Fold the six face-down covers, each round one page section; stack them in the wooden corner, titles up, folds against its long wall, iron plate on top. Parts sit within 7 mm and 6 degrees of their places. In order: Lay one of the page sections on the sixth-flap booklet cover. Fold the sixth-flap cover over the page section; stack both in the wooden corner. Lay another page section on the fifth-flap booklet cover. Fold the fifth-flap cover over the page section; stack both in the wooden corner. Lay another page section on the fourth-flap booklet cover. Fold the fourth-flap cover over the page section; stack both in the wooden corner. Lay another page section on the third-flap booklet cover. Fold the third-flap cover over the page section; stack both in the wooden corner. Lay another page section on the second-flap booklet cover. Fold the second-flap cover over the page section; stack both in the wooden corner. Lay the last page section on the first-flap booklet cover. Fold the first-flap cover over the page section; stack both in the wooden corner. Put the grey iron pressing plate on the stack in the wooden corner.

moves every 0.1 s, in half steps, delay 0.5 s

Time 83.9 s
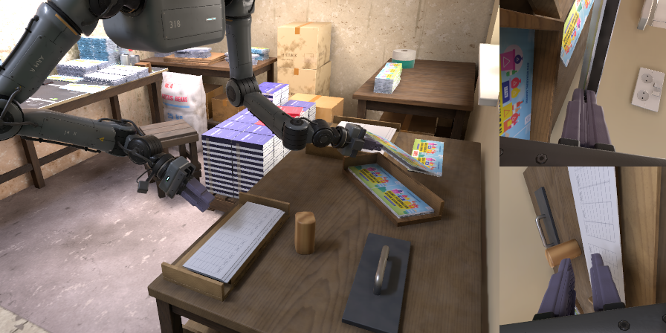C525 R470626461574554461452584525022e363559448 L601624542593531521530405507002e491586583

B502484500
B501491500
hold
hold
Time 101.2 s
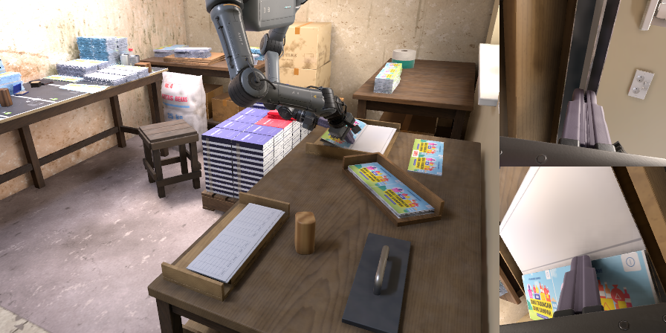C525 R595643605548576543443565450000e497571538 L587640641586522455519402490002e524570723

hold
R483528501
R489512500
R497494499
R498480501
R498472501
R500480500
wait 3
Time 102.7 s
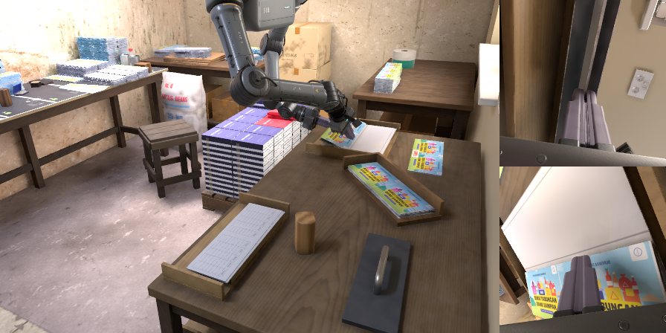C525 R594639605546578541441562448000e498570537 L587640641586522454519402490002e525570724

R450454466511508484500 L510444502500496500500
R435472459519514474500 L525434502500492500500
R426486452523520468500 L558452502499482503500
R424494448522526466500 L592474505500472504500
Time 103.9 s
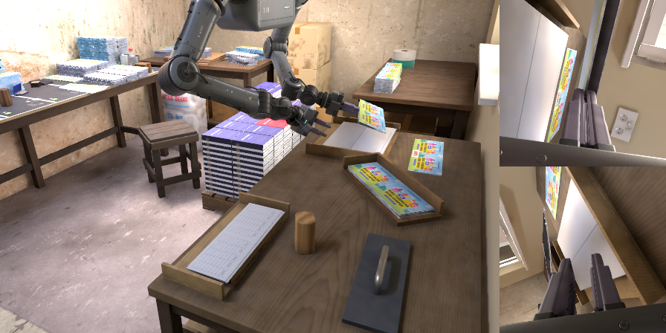C525 R564624583582548531455588483022e449560528 L615625642594527478527404495002e529572722

R441508456499552507500 L599496497499470498500
R443508460500548509500 L589494497501470497500
R451508469500542509500 L565496499501476497500
R463506475499532507500 L542496496501484497500
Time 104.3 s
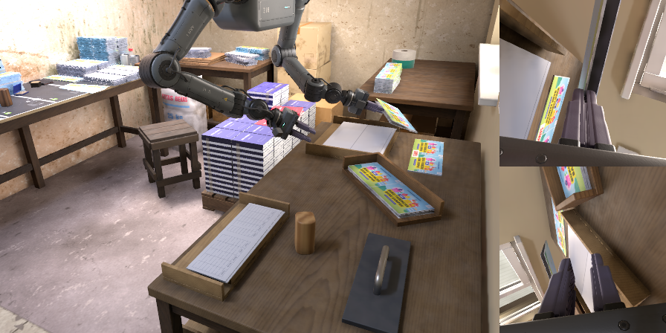C525 R551625573588547501453588502022e435557535 L638625644594533494533406499002e538579712

R477506488500518504500 L521498502
L504500500500498500500
hold
hold
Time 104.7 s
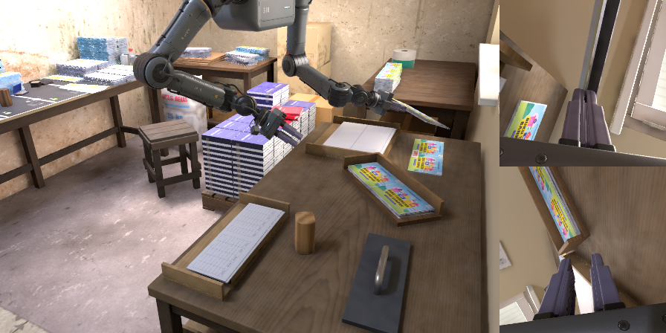C525 R538626564580553471451585520022e428558544 L659624644594532515531405506002e549586692

R500500500
hold
hold
B500496500
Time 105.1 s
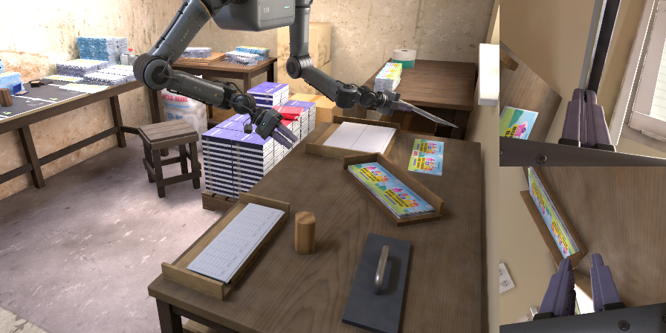C525 R535627562575554462452584525022e426560549 L663624644593531520530405507002e553586685

B501489500
B502482500
B503475500
L499500498 B503468500
B503461500
B504455499
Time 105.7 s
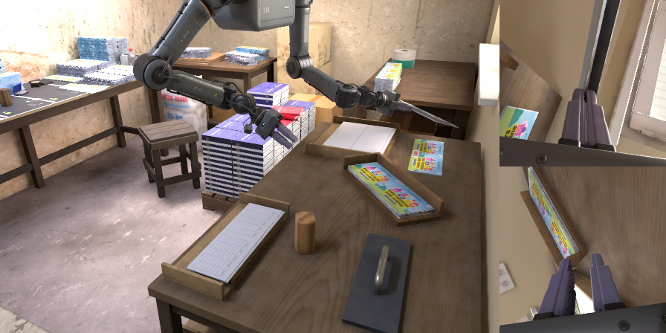C525 R534627562575554462452584525022e426560549 L663624644593531520530405507002e553586685

B505450499
B505445500
B505441500
B506438500
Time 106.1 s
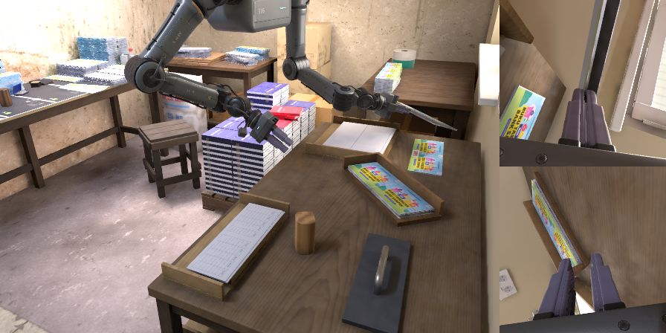C525 R529627553575554462452584525022e421560540 L658624635593531520530405507002e547586676

L499500498 B506435499
B506432499
B506430500
B506430500
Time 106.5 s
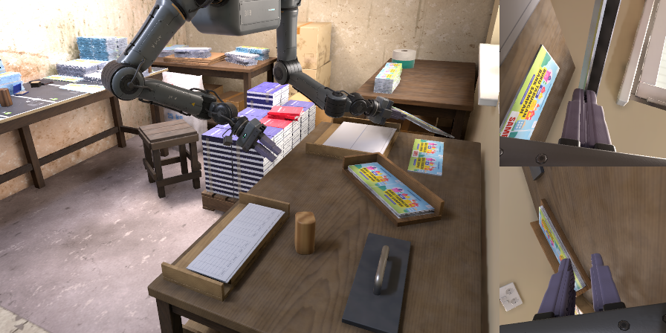C525 R517627534575554462452584525022e409560522 L646624616593531520530405507002e536586657

B506431499
B507432499
B507433500
B506436500
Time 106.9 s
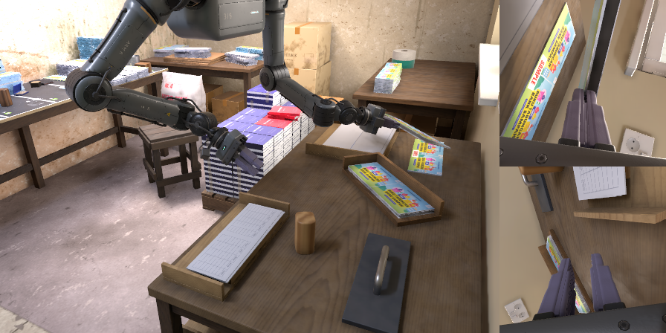C525 R502627509574554461452584525022e393560497 L631624591593531520530405507002e521586632

B505439500
B505443500
B505447499
B504452499
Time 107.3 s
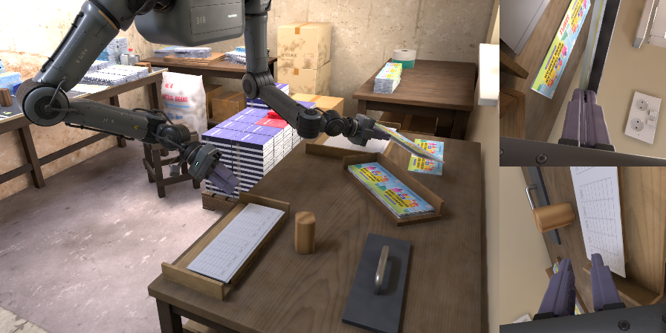C525 R485627482574554461452584525022e377560471 L614624564593531520530405507002e504586606

B504458500
B504464500
B503471500
B502478500
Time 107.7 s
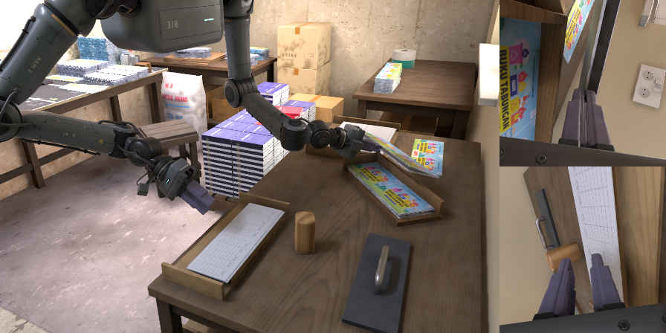C525 R470627459574554461452584525022e362560447 L599624540593531520530405507002e490586582

B501485500
B500492500
hold
hold
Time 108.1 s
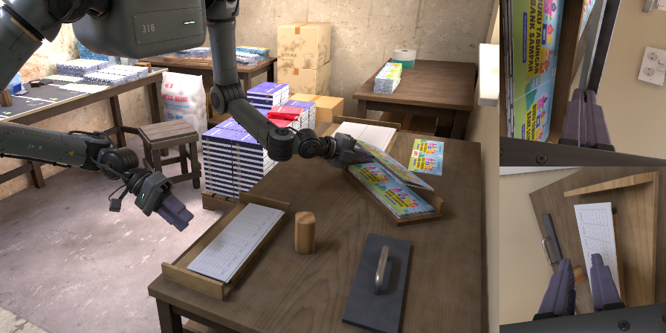C525 R460627442574554461452584525022e352560431 L589624524593531520530405507002e479586566

hold
hold
hold
hold
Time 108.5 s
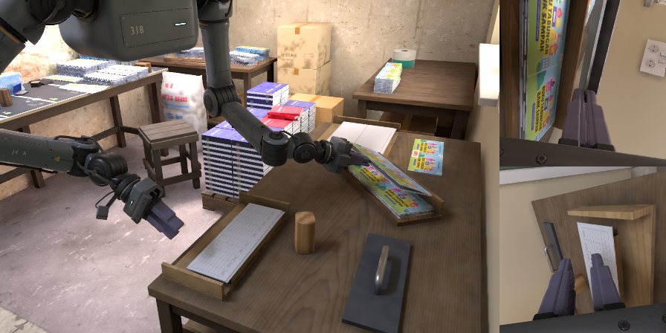C525 R456627436574554461452584525022e348560425 L585624517593531520530405507002e475586560

hold
L505510506500498500500
L512522512
L518534516501498502500
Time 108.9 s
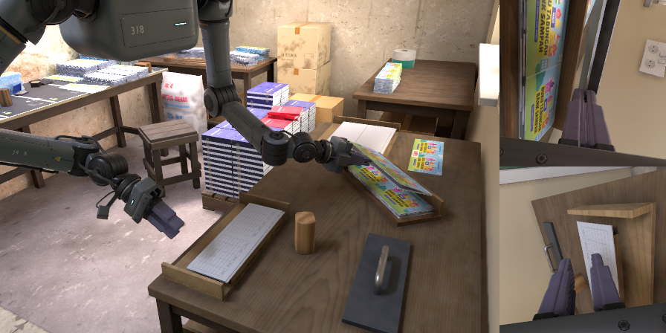C525 R456627436574554461452584525022e348560425 L586624518593531520530405507002e476586560

L519542518502498504500
L516538512501498502500
L511530510
L509522509
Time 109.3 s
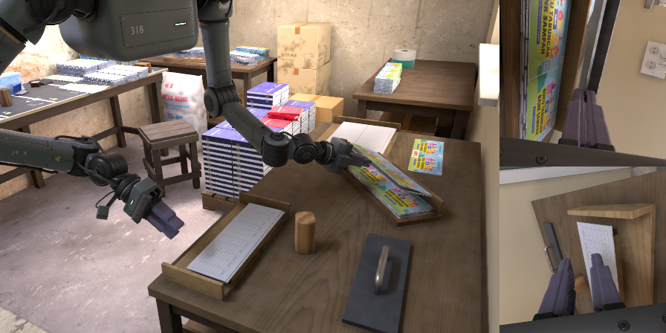C525 R456627436574554461452584525022e348560425 L586626519593531520530405507002e476586559

L507518510501500502512
L505510506
hold
hold
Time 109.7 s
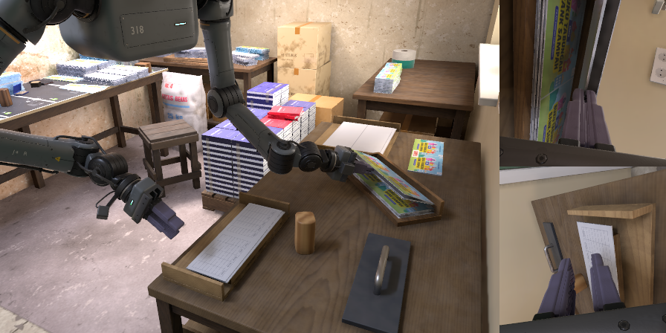C525 R456627436574554461452584525022e348560425 L590634522592532522531405507002e479586558

hold
hold
R500502500 L500500500498500501500
R504516500498500496500 L500506500498500510500
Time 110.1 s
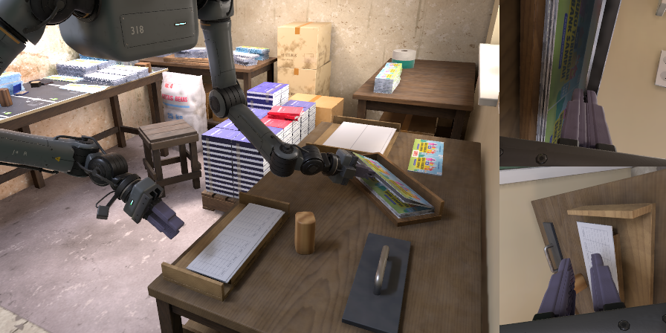C525 R456627436574554461452584525022e348560425 L591637523592533522532406507010e480586557

R509536500497500493500 L500512500496500520500
R513558501494498487500 L503514501493500529500
R517572499493498484500 L503516501491500535500
R524564496494500487500 L499512498493500529500
R531550491495500494500 L493508499495500524500
